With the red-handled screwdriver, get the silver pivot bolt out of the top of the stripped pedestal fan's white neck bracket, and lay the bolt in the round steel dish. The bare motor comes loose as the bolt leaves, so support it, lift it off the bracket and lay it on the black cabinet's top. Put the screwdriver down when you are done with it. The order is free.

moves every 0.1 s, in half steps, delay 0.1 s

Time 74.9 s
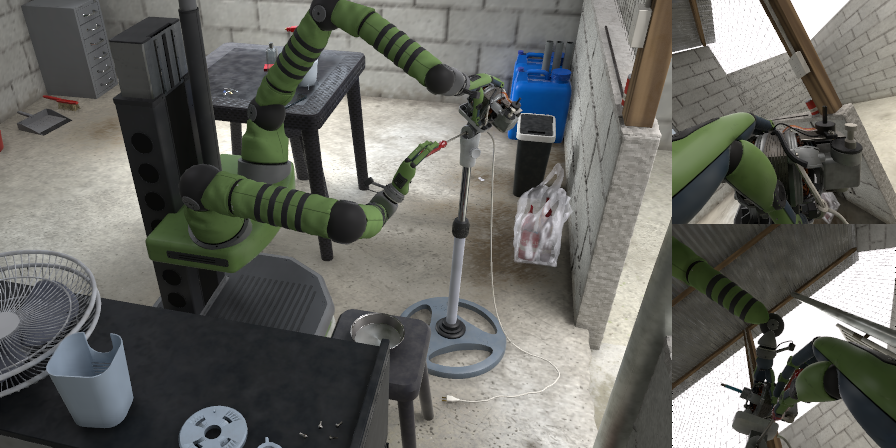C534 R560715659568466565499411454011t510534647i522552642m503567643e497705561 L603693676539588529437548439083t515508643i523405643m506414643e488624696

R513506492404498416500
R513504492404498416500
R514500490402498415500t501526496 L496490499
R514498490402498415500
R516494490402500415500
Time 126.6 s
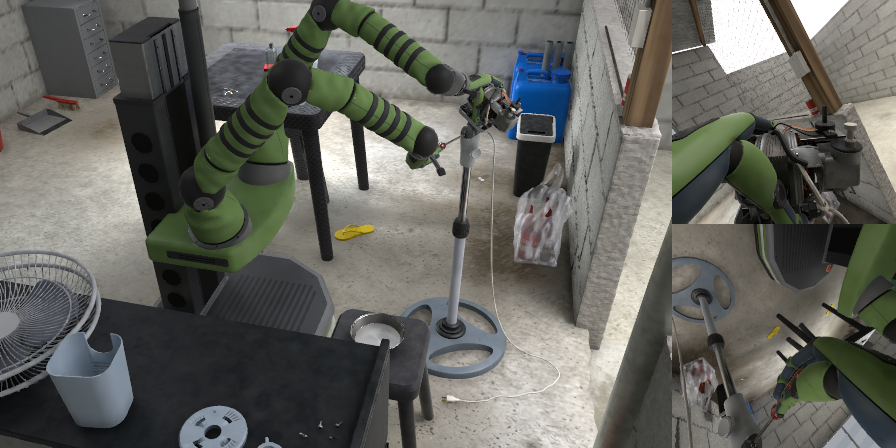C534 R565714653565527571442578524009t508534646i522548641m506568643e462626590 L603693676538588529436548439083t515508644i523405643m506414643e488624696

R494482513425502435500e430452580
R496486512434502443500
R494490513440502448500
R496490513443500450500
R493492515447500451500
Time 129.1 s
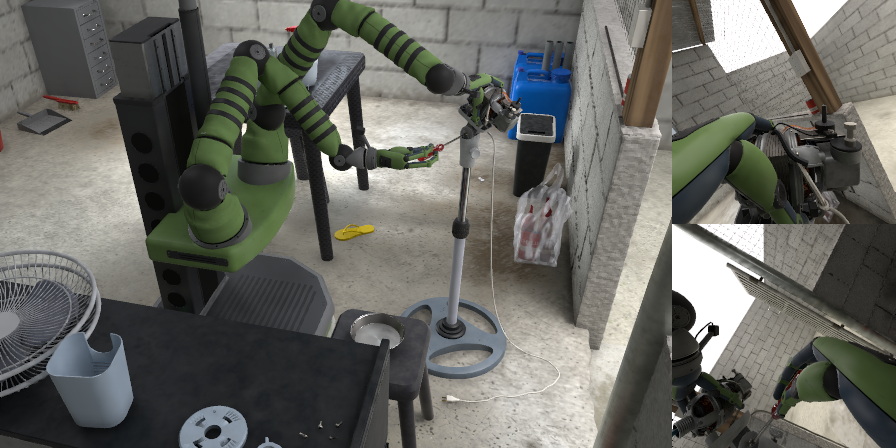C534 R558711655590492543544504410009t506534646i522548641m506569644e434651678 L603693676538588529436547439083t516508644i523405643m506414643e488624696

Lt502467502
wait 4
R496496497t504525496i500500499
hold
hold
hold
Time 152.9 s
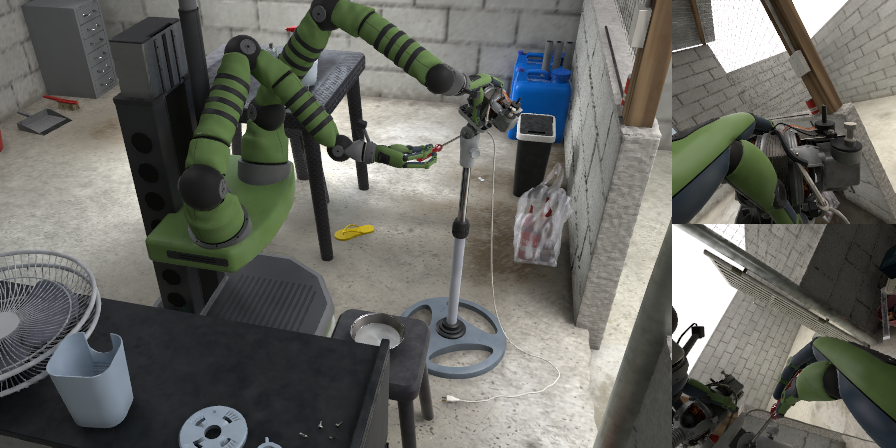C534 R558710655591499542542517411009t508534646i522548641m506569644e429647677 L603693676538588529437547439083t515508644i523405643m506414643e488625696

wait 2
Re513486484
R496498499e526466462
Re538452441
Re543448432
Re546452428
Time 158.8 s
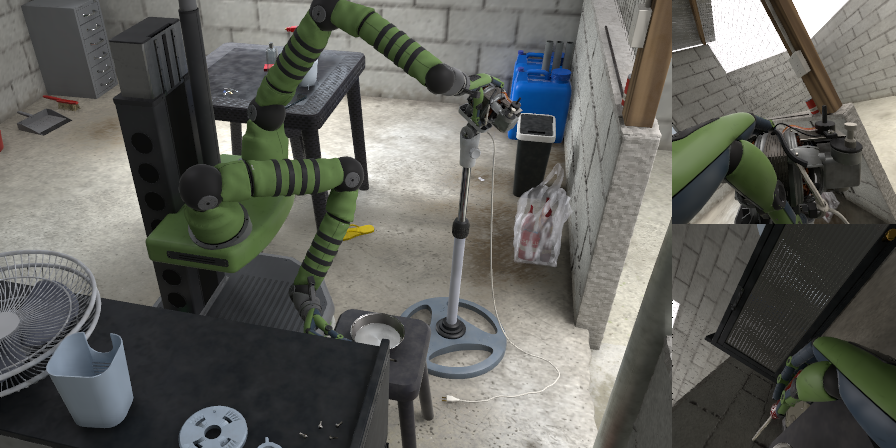C534 R496799552582500443443498418009t508534646i522547640m506568643e498721636 L603693676538588529437547439083t514508643i524405643m506414643e488625696

R498522500
R500536500
R500546502500500498500t503525496i500501500 Lt503469502
R498548502
R498542502500500498500
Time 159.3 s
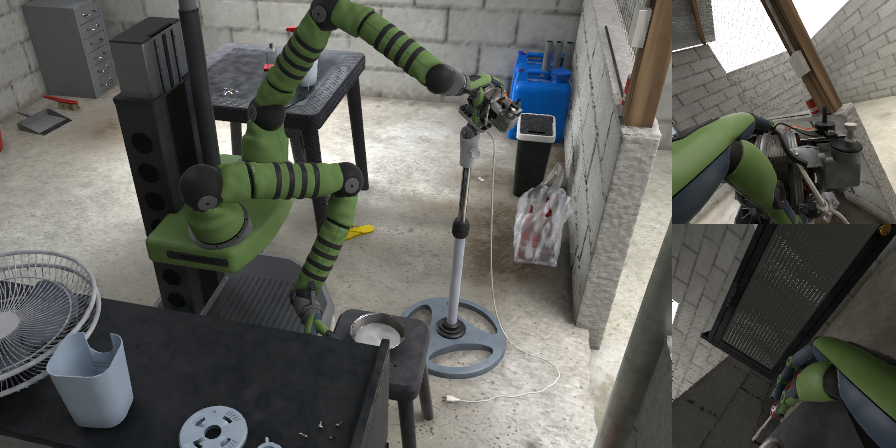C534 R496805552582500443443499418009t508534646i522548640m506568643e497728636 L603693676538588529437547439083t515508643i524405643m506414643e488625696

R498534500
R500524500
R500516500
R500508500
hold
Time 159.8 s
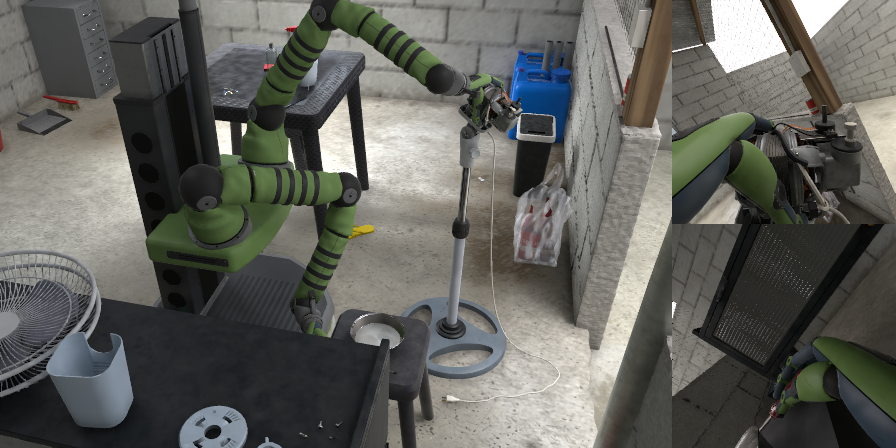C534 R496812552582499443443499418009t508534646i522548640m506568644e496733635 L603693676538588529437547439083t515508643i524405643m506414643e488625696

hold
Rt501524496m500478490
R498502498500500500500t500511499m500487495
R496502497t500499500m500499500
R495500495i500501500m499500500
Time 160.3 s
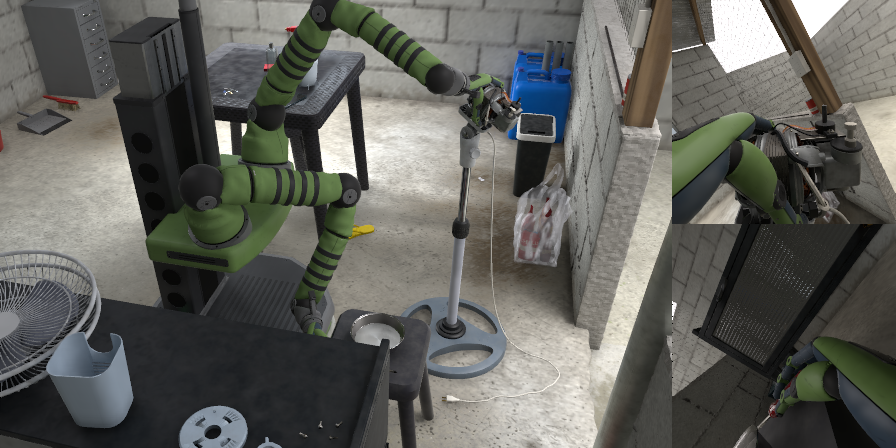C534 R496812552582499443443499418010t509534647i522548640m506569644e496733635 L603693676538588529437547439083t515508643i524405643m506414643e488625696

R495500493t499498500i500502500m500501500
R495498493t499498500i500503500m500502499
R493498493t499500500i500501500m500500499
Rt500491500i500509501m500505499
Rt503481500i501515502m500509500
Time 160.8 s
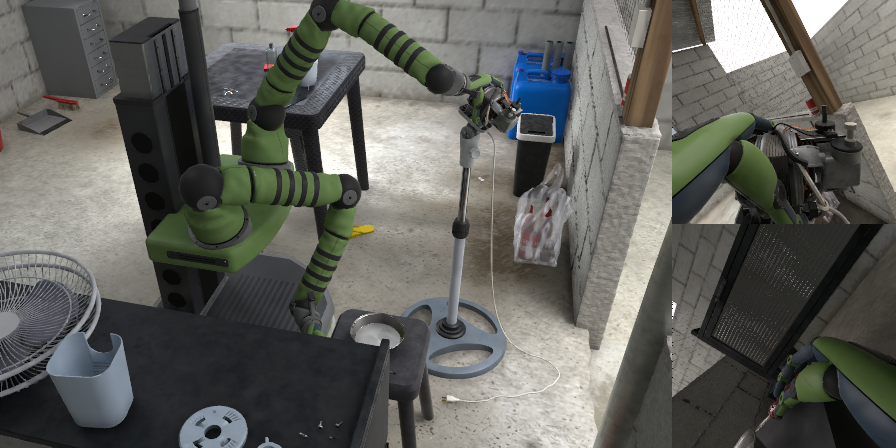C534 R495812551582499443443499418016t509531647i522551640m506572643e496734634 L603693676538588529437547439083t515508643i524405643m506414643e488625696

Rt505481500i501514503m500507501
Rt504490499i501509502m500501500
Rm500497500
Rt501501500m500495500
Rm500495500
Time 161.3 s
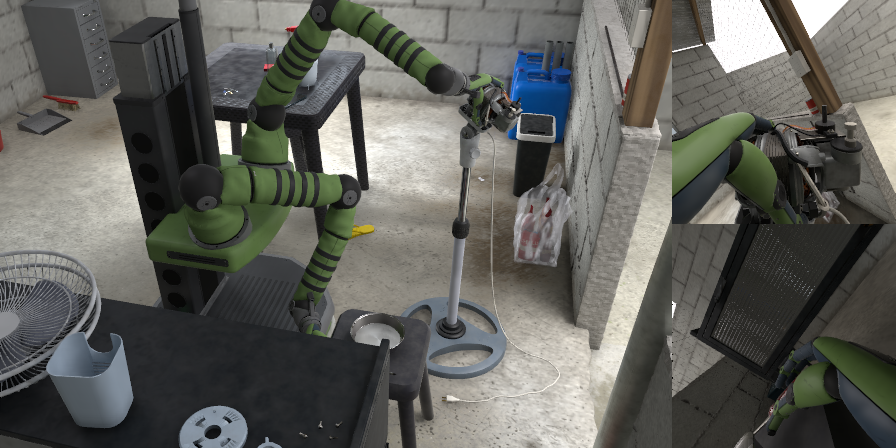C534 R495812551582499443443499418044t514513646i523568643m506577644e496734634 L603693676538588529437547439083t515508643i524405643m506414643e488625696

Rt501500500m500496500
Rm500496500
Rm500496500
Rm500496500
hold
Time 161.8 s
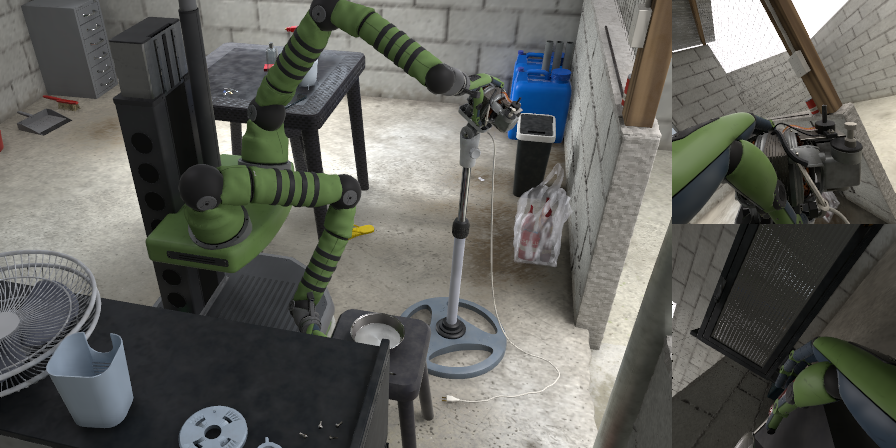C534 R495812551582499443443499418041t515513646i523568643m506571644e496734634 L603693676538588529437547439083t515508643i524405643m506414643e488625696

hold
R498490500
R498478500
R498454502
R496432501
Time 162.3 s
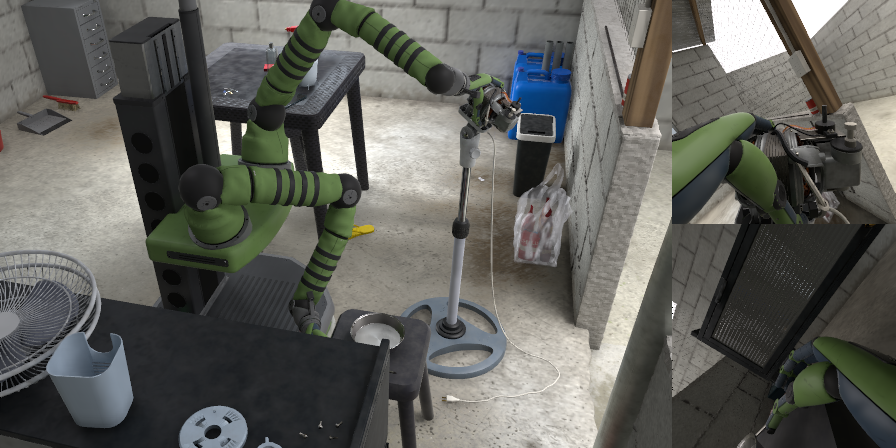C534 R494810551582499443443499418040t515513646i523568643m506568644e496731635 L603693676538588529437547439083t515508643i524405643m506414643e488625696

R494410501
R493396503502500498500t500503500i500498500m500497500
R506390515511502494500t500509500i500492500m500492500
R520392530524506490500t500503500i499499500m500499500
R535404546539510482500t500514501i499492498m500496499e489306504
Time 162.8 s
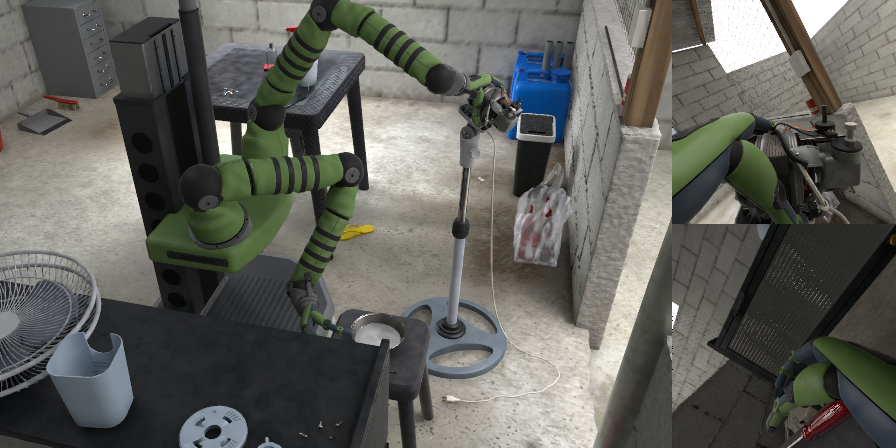C534 R495790552582500443443503418029t515519647i524563643m506563644e498707638 L603693676538588529437547439083t515508643i524405643m506414643e488625696

R545414558548512477500t500503500i500497500m501496500e475294490
R550424565555514474500t500503500e460292469
R552430565561514473500i500498501m500496500e448296443
R551434563565514472500t501510500i499495499m500498499
R551434563567514472500t500500499i500499500m500499500
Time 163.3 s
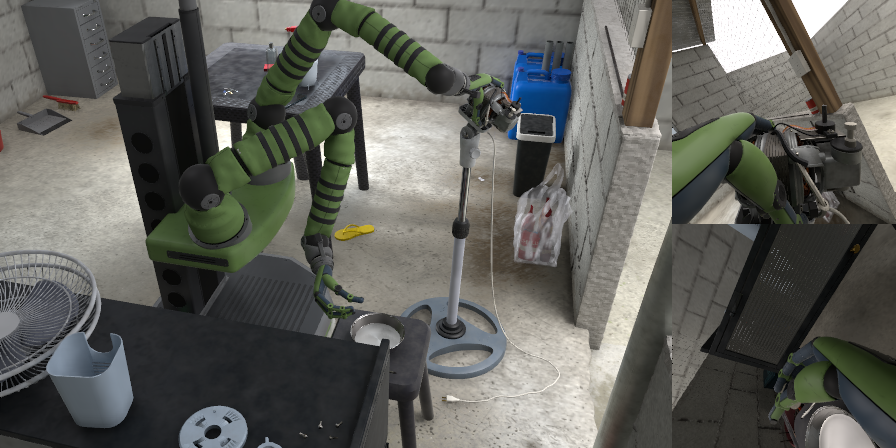C534 R504773565577510437439543433019t515524647i523559643m506558643e489662630 L603693676538588529437547439083t515508643i524405643m506414643e488624696

R551436563570514471500t500506500i500497499m500497499
R551436563574512471500t499495500i501501501m500500501
R551436563577512472500t500497500i500501501
R553436563579510472500
R552438565579508474500
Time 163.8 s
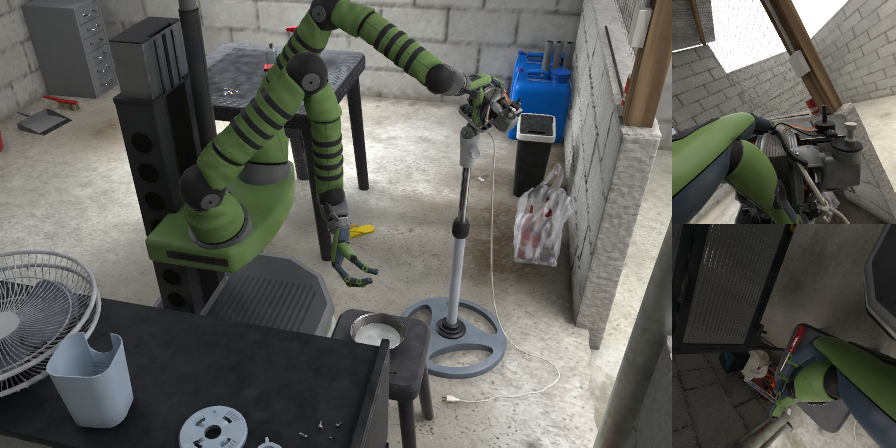C534 R515760579574529440448581475017t515525647i523557644m506557644e468630606 L603693676538588529437547439083t515508643i524405643m506414643e488624696

R554438568579504474500
R557436572581502477500
R560434579581498477500
R565432584580494479500
R567434588576488480500
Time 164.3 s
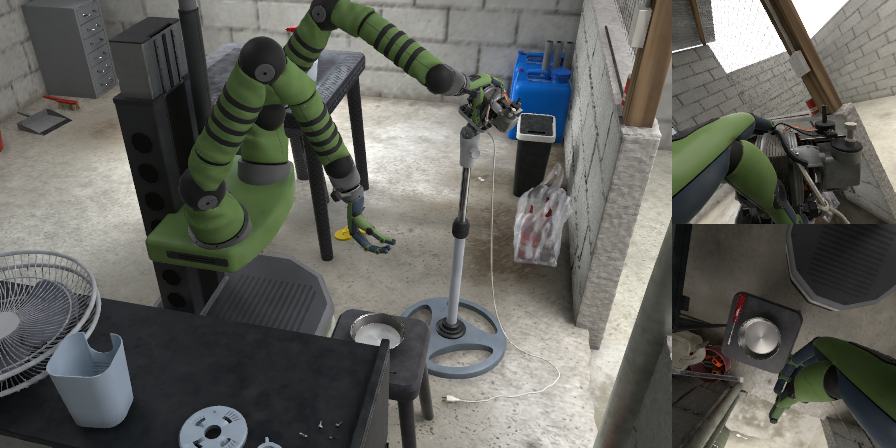C534 R528747596580546461464588530018t515525647i523558644m506558644e448619585 L603693676538588529437548439083t515508643i524405643m506414643e488624696

R568438590574484482500
R560448581561484484500e496516435
R549462563547486487500e513528421
R537472549536488492500e520538412
R531476544530488493500
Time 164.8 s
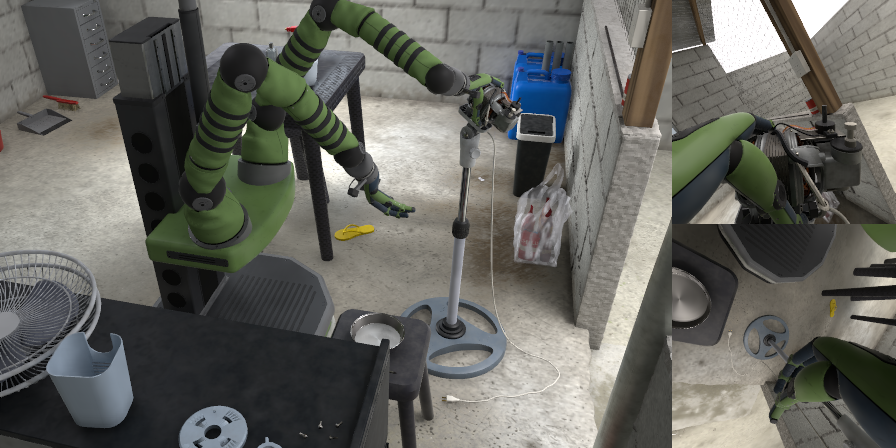C534 R542735615588547491469570564018t515525647i523558644m506558644e446622571 L603693676538588529437548439083t515508643i524405643m506414643e488624696

R531478544529488495500
R533478548530488493500
R538476553534486493500
R541470559536484492500
R543470560540484492500
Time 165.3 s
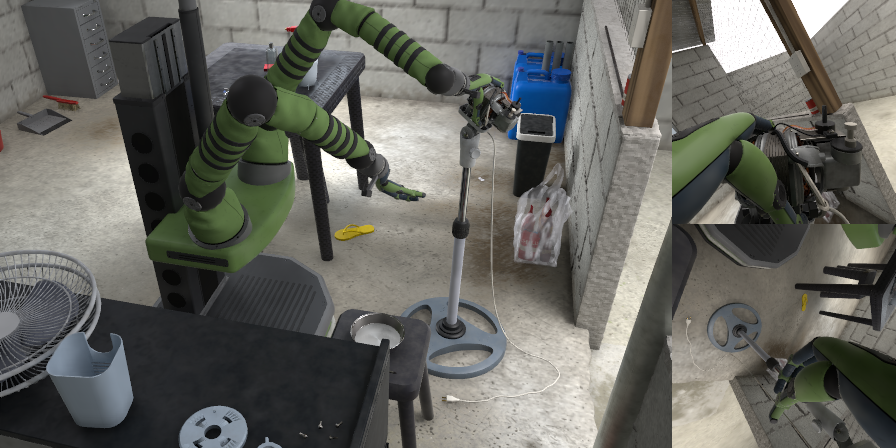C534 R550730627589544510465555576018t515525647i523558644m506558644e454637550 L603693676538588529437548439083t515508643i524405643m506414643e488624696

R545468562540484490500
R546470566540484490500
R548470569540482490500
R548472569540482490500
R548474567540482490500
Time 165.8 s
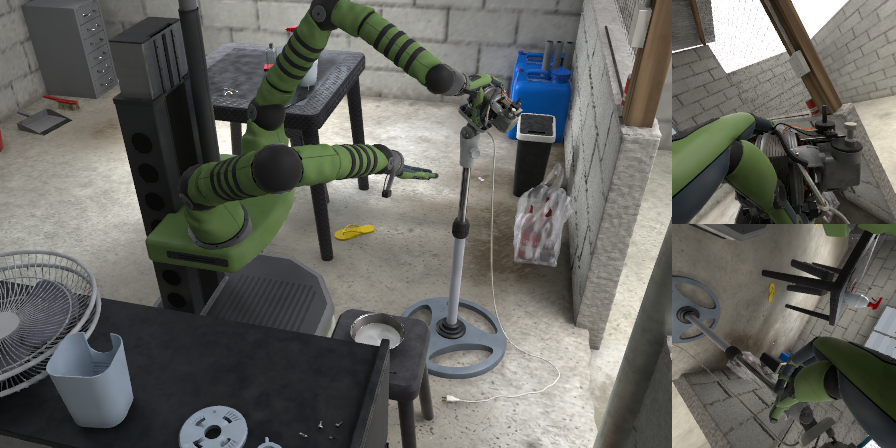C534 R560723642589532532458533584018t515525647i523558644m506558644e467672532 L603693676538588529437548439083t515508643i524405643m506414643e488624696

R546474568538482490500e566704494
R546476568538482490500e560690518
R549476573538480488500e560682544 Le505502505
R558478582541480486500e563680573
R561478587539480486500e562668595
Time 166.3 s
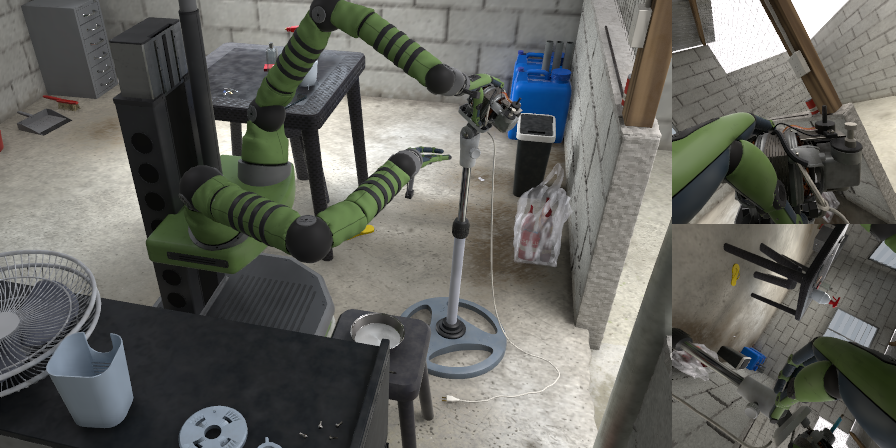C534 R571717658585514551447512584018t515525647i523558644m506558644e481712536 L603693676538588529436548439083t515508643i524405644m506414643e488625696

R555488576528486490500e550626593
R546492556515494494500
R538494541
R529496531 Lt502468502i498515501
R521498522
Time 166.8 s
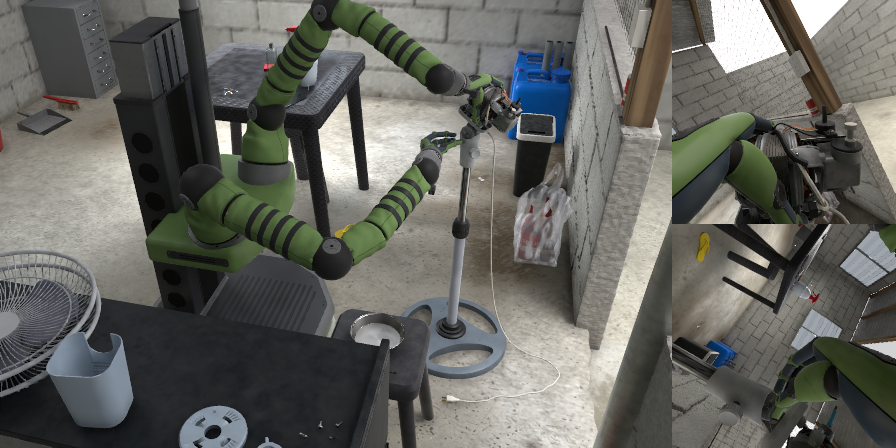C534 R582714673581501559441501581018t515525647i523558644m506558644e490728552 L603693676538588529437548439083t515508643i524405643m506414643e488624696

R512498512
R505498505
hold
hold
hold
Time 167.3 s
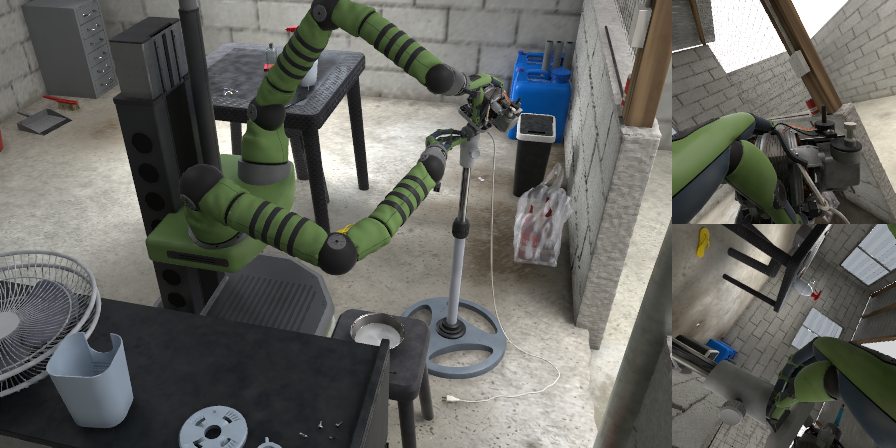C534 R585714675581501558442501581018t515525647i523558644m506558644e491728554 L603693676538588529437547439083t515508643i523406643m506414643e488624696

hold
hold
hold
R496496499
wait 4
L496490499
hold
hold
R503500505
R507500509
R512502514
R514500516
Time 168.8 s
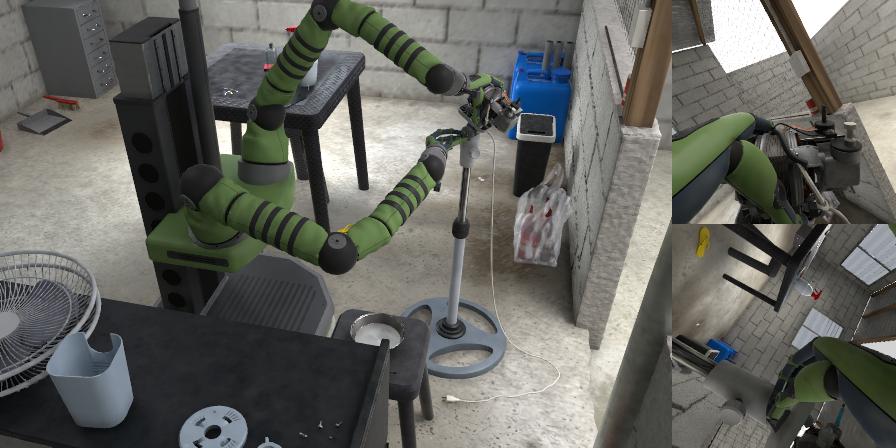C534 R586714676581501558442501581018t515525647i523558644m506558644e492728556 L603693676538588529437548439083t515508643i523406643m506414643e488624696

R510500512
R511500508
R509500506i501504502
Rt500503500i501501502m500497500
Rt500505500i501499502m500495500 L492492497
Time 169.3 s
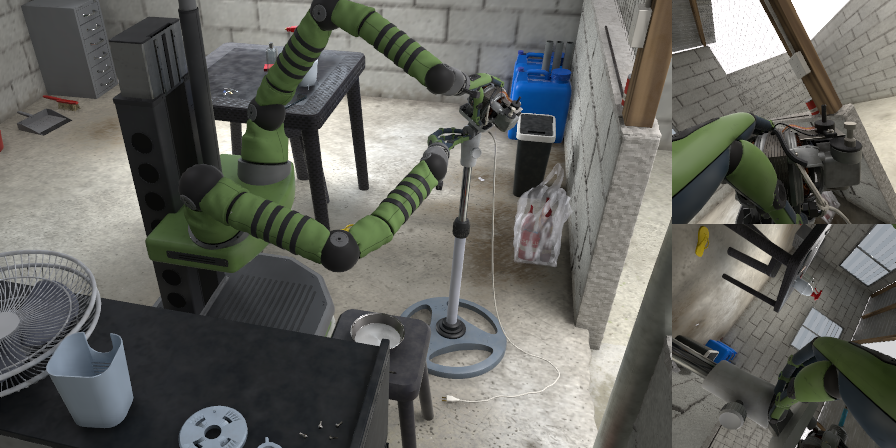C534 R587714677581501559441501581017t515525647i522555642m506558644e493728558 L603693676539587529437548440083t515508643i523405643m506414643e488624697

Rm500494500 L492492497
Rt500505500i501498502m500494500
R508500501500502498500t500504499i501498501m500494499
Rt500499500i500497501m500494500
Ri500497501m500495500
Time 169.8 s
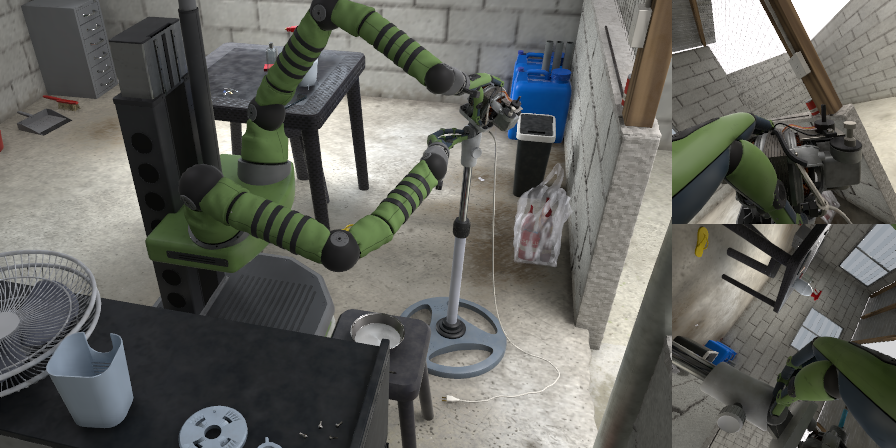C534 R586714678580501559441501580005t515530646i523551643m506549644e493728558 L603692676539587529437548439083t515507643i523405643m506414643e488624697

Ri500497501
Ri500497501
Ri500496501
Rt500503500i500499500m500499500
Rt500507500i499498499m500498499 L492494497
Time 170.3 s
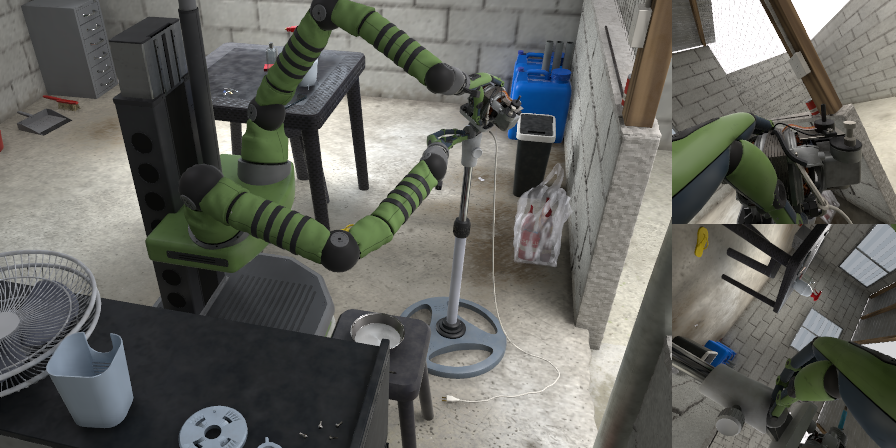C534 R586715678580501560440501580003t515528646i523547644m506544644e493728558 L603692676539588529437548439083t515507644i523405643m507414643e488624697

hold
Rt500506500m500497499
hold
hold
Rt500504500i500497499m500500499
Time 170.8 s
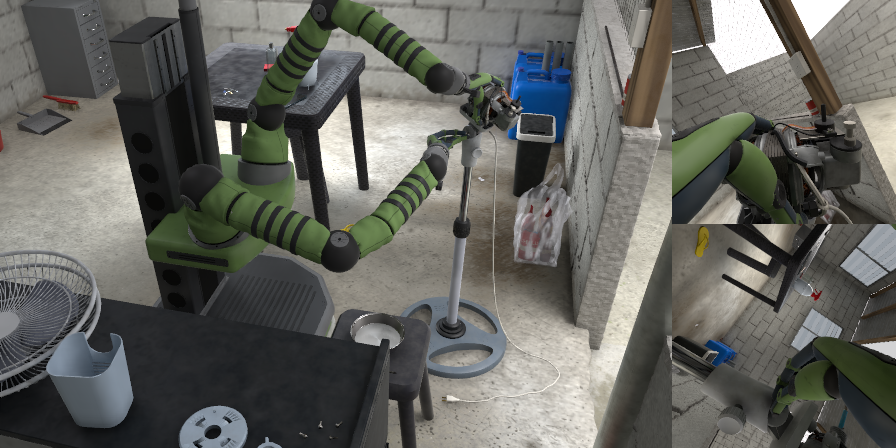C534 R586715678581501559441501581000t515532646i522547643m506543643e493728558 L603692677539588529436548439083t515507644i523405643m507414643e488624697

Rt500504500
R508496499i500497499
R505496497
R503496494 Lt501469502i500514502m499520494
R499496494
R497496493
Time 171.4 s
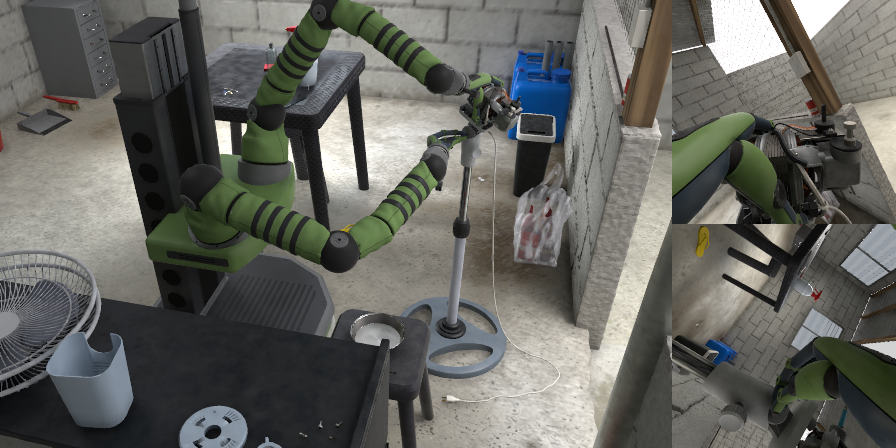C534 R586715677581501559441501581000t515533646i523546643m507544643e492728557 L603693676539588529436548439083t515507644i523405643m506414643e488624697

R495498493
R495498493t500501500i500499500
R497498493
hold
R496496497t500501500
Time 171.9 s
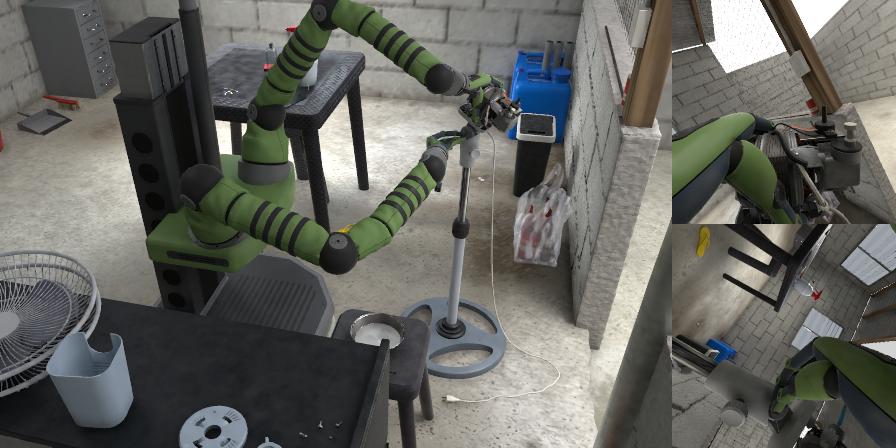C534 R586715676581501559441501581000t515533647i523546643m507544643e492728556 L603693676538588529437547439083t514508644i524405644m506414643e488624697

Rm499500500
Rt500498500i500502500m500503500
Rt500494500i501508501m500509501
Rt500492500i500511501m500513501
Lt503468502
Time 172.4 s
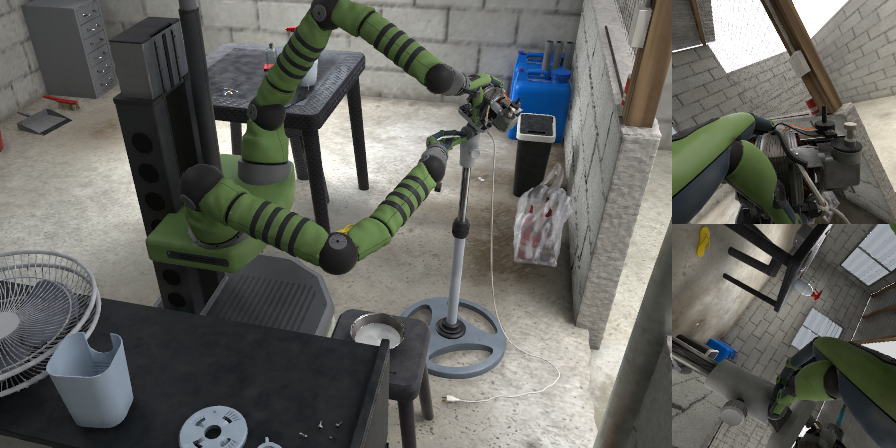C534 R586715676581501559441502581010t515528647i524553644m506552644e492728555 L603693676538588529437547439083t514508644i524405644m506414643e488624697

hold
Ri500502500
Rt500499500
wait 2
R501498504t500502500i500499499m500498499
R505498507t500506500i499496499m500497499
R508498511t500501500i500499500m500499500
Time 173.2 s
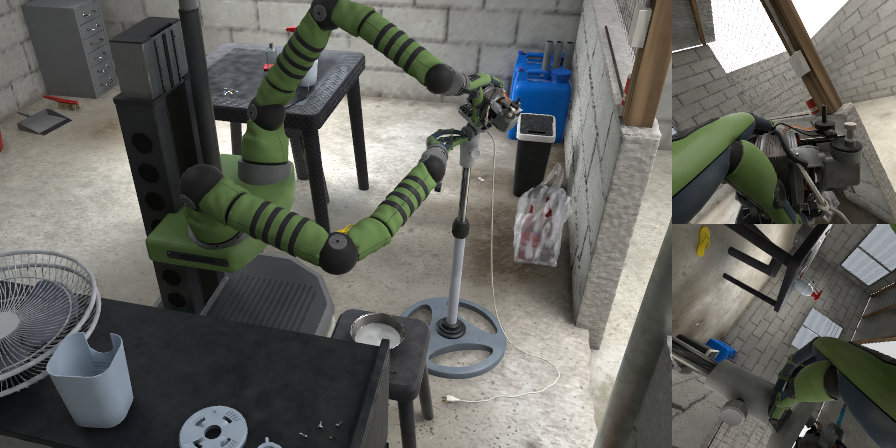C534 R586715676581501559441502581015t515526647i523556643m506556644e492728556 L603693676538588529437547439083t515508644i524405644m506414643e488624697

R510498512t500504500i500498500m500498500
R513498510t500499500i501501501m500500501
R513498508m500499500
Rm500501500
Ri501503503
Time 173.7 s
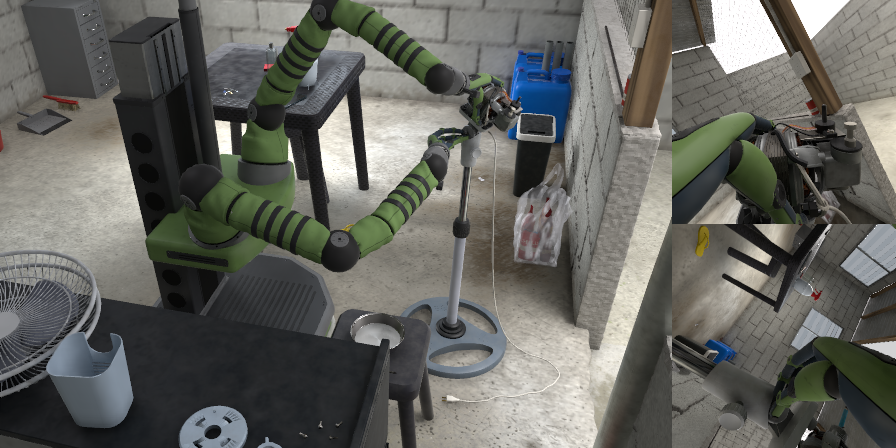C534 R587715678581501559441501581012t515527647i523552642m506555644e493728558 L603693677539588529437548439083t515507644i524405644m506414643e488624697

Ri501504503
Ri501505504
Ri501506504
Ri501506504
Ri501506503
Ri501506503 Lt505468502i499515501
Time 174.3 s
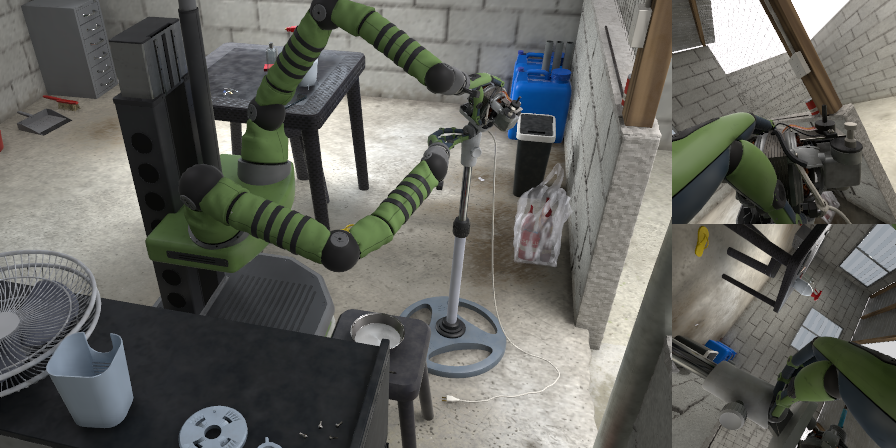C534 R587715678580501559441501580013t515527647i523554644m506556644e493728558 L603693677539588529436548440083t514507644i524405643m507413643e488624697

Ri501507503
R508500501i502507503
R504500499
R499500496502502500500i502507503
R495500493
R495498493509500508500 L495490495
R497494495518500515500
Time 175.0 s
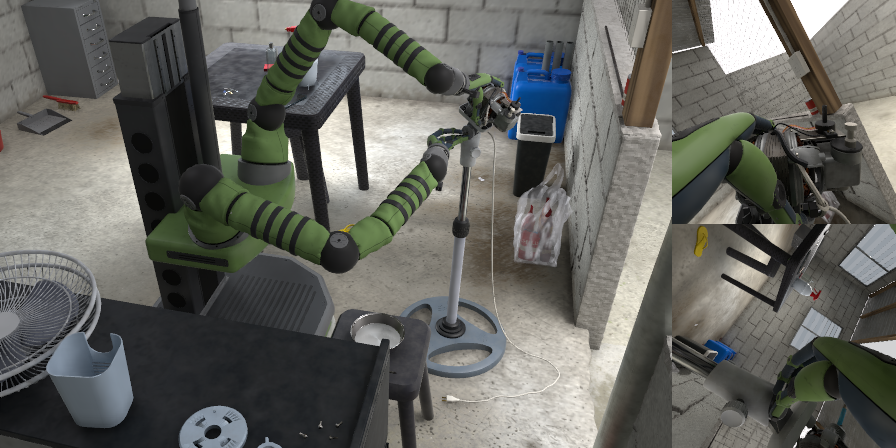C534 R586715676581501559441500581014t515527647i524557645m506556644e492729557 L603693677538588529436548440083t515508644i524406643m506414643e488624697

R498492500523500520500i501503501
R498492502525500522500i500502500
R496492499523500520500i500500499 L496488497
R496494499521498518500i499496498 L496486497
R496494499516498511500i499495498
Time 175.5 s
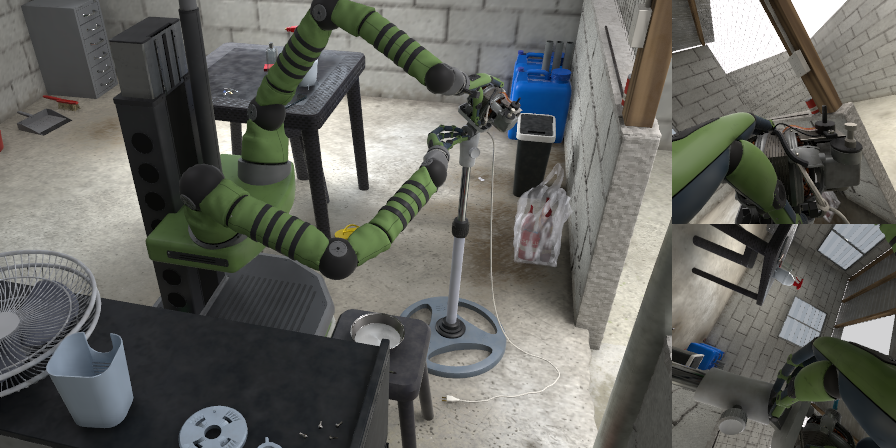C534 R586714676580504560442478579016t515527647i524560645m506556644e491737559 L603693677538588529436547439083t515508644i524406643m506414643e488624697

R498496500511500508500
hold
hold
hold
Rt500498500i500501500m500501500 L497488495
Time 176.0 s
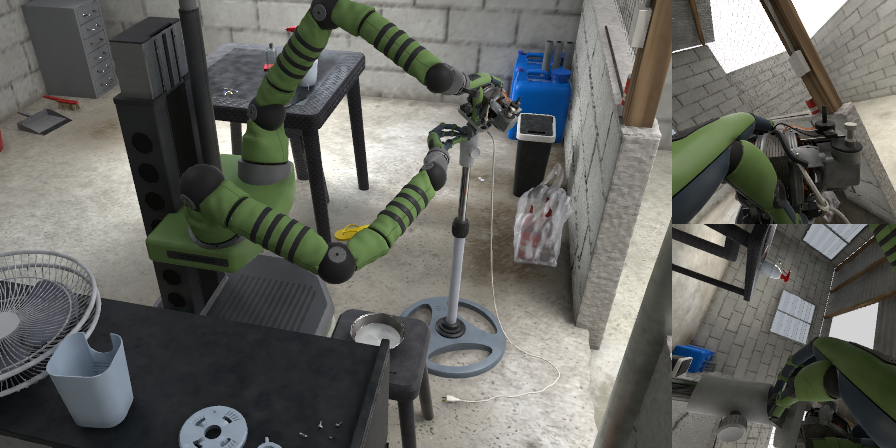C534 R586713676580504560443471577016t515526647i523556644m506556644e490739559 L603693677538588529436547439083t515508644i524406643m506414643e488624697

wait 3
R499496504
R503496507 Lt506468502i499514502
R505496509
R507498509
R505498507
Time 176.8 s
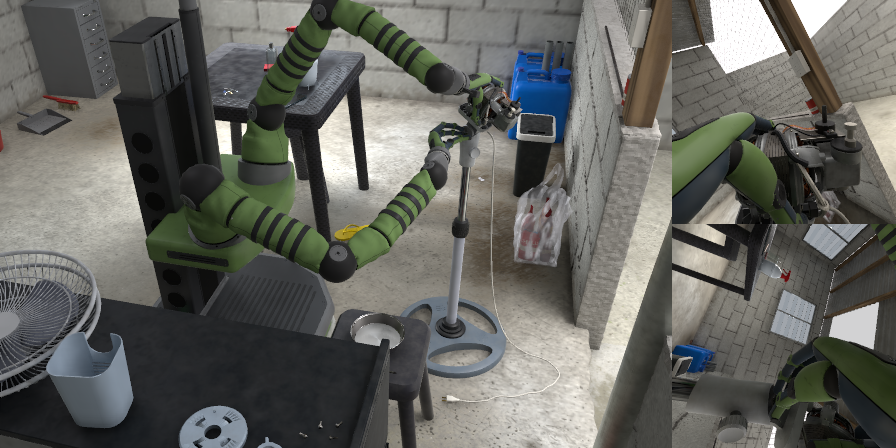C534 R587713678580504560443471577016t515526647i523557644m506557644e491739561 L603693677538588529436547439083t515508644i524405644m506414643e488624697

R503498505
R502498502
hold
hold
hold
hold
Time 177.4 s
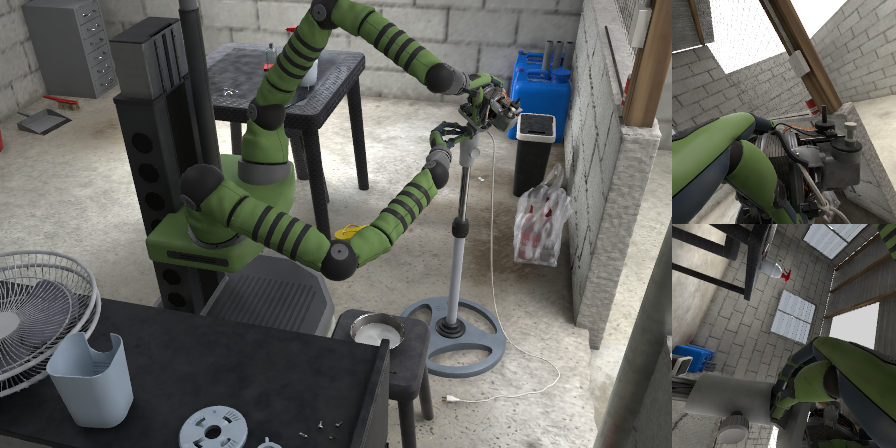C534 R588713678580504560443471577016t515525647i523556644m506557644e492739562 L603693677538588529436547440084t515508644i524405644m506414643e488624697

R500496500
hold
Rt500502500i500497500m500497500
Rt500505500i500495500m500495500
R500498502m500495500
Ri500495500m500494500
Rt500499500i499500500m500495500
Ri500501500m500494500
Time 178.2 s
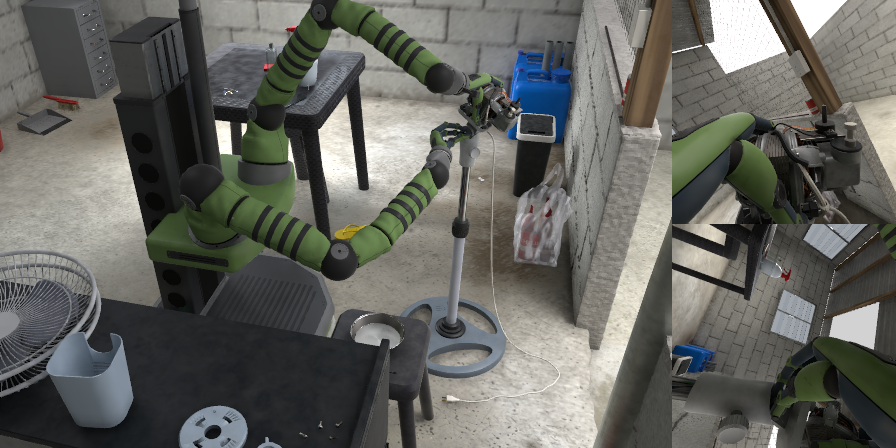C534 R588713678580504560443471577007t514528647i524551644m506550644e492739562 L603693677538588529436547440084t515508644i524405644m506414643e488624697

Rt501502500i499498499m500500499
Rt501506500i500496499m500500499
Rm500501499
hold
Rm500499499
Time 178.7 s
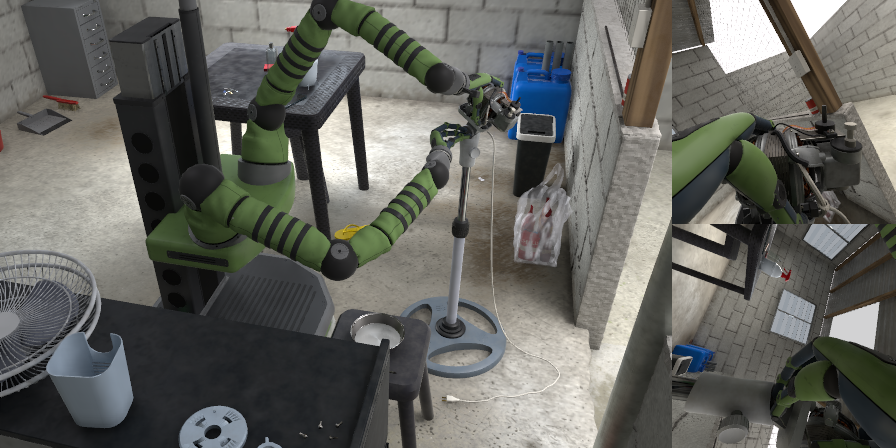C534 R588713678580504560443471577006t515528646i523550643m506548643e492739562 L603693677538588529436547440084t515508644i524405644m506414643e488624697

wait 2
R498496500
R496496499
R494496497
R492498497 Lt504468502
R493498495
R491498494t500504500i499497499m500499501
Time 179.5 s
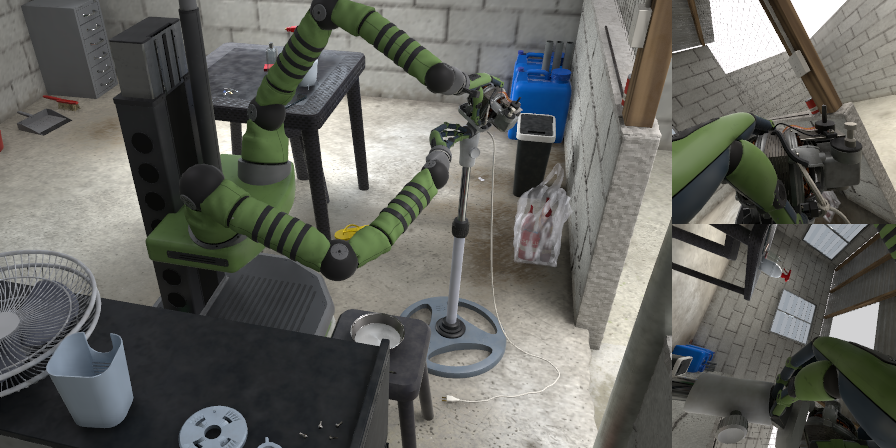C534 R587713678580504560443471577004t515530646i523549643m506548643e491739561 L603693677538588529436547439083t515508644i524405644m506414643e488624697

R491496494t500504500m500498500
R491496494i499497499
R493496495t501504500
R493496495
hold
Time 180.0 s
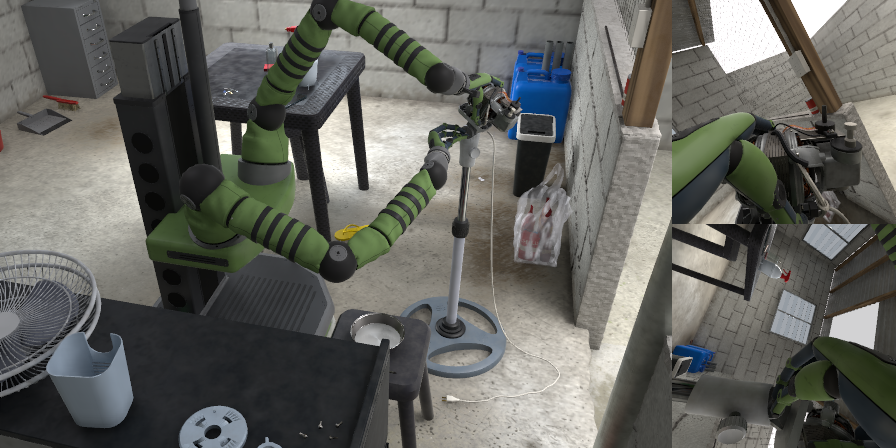C534 R586713677580504560443471577002t515532647i523548643m506548644e491739560 L603693676538588529436547439083t515508644i524405644m506414643e488624697

hold
Rm500497498
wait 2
Rt500503500m500498499
Rt500499500i500502500m500502499
Rt500495500i500507500m500507499
Rt500493500i500508500m500508499
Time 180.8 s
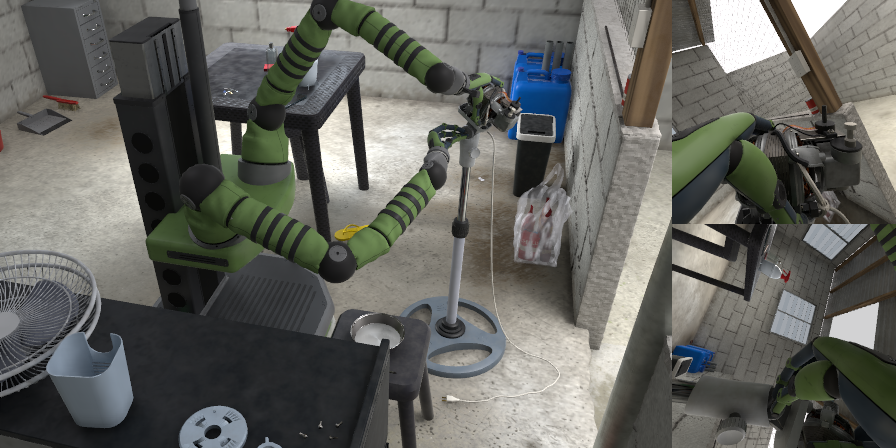C534 R586713677580504560443471577003t515531647i523550643m506550644e491739560 L602693676538588529436547439083t515508644i524405644m506414643e488624697

Ri500507501
hold
Ri500501500
hold
hold
R499500504
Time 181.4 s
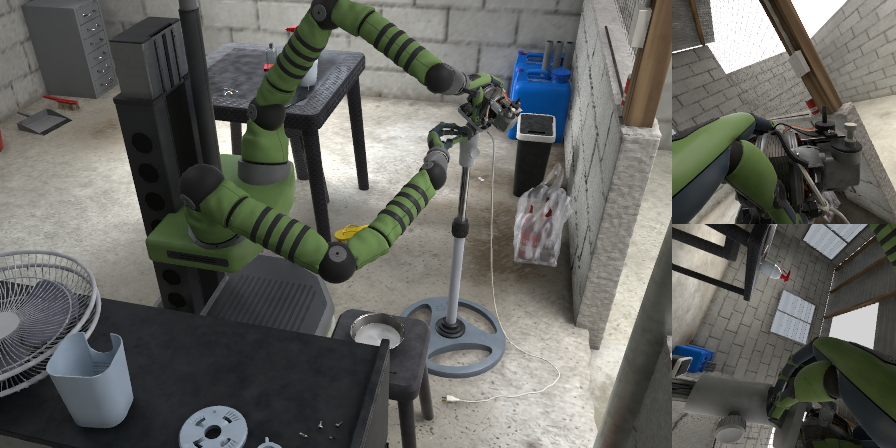C534 R586713677580504560443471577017t515525647i523557643m506557643e491739560 L602693677538588529436547439083t515508644i524405644m506414643e488624697

R501502508
R504500511
R507498509
R505498507
R503498505
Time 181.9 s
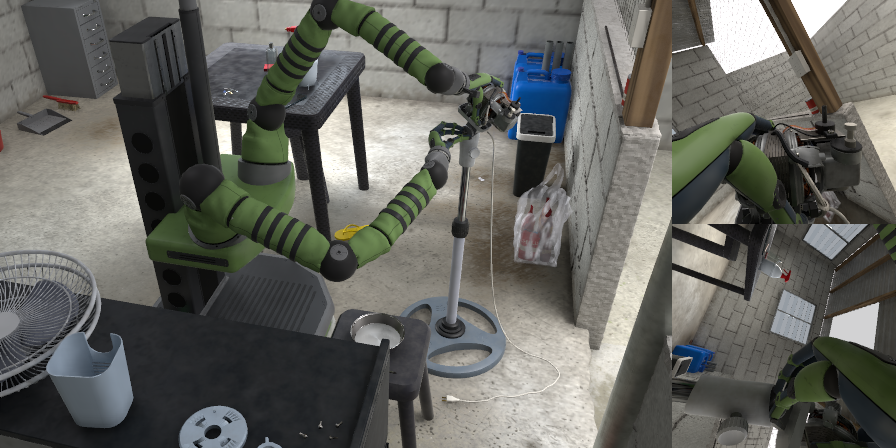C534 R587714679580504560443471577017t515525647i523557643m506557643e492739562 L602693677538588529436547439083t515508644i524405644m506414643e488624697

hold
hold
Rt500503500i500499501m500498500
Rt500505499i500496500m500495500
hold
Rt500499500i500495500m500495500
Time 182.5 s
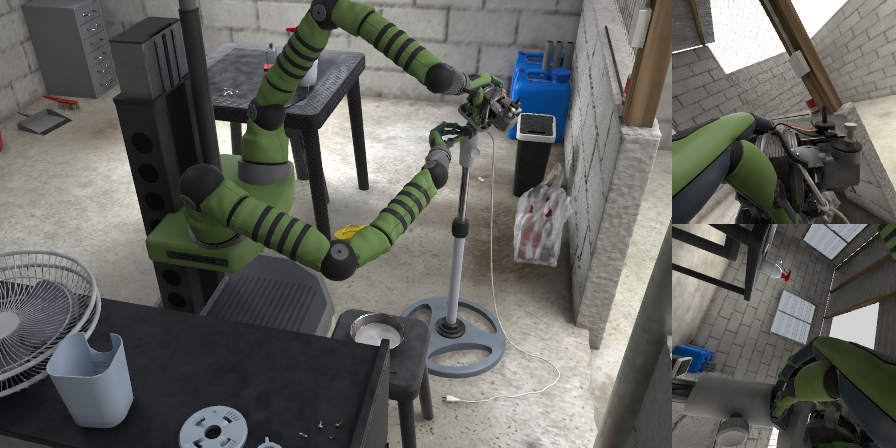C534 R587714679580504560443471577009t515529646i523554643m506553644e492739562 L603693676538588529436548439083t515508644i524405644m506414643e488624697

Ri500496500m500495500
Rt500503500i500501500m499500500
Rt500509500i500500499m500501499
Rt500513500i499499499m500500499
Ri499497499
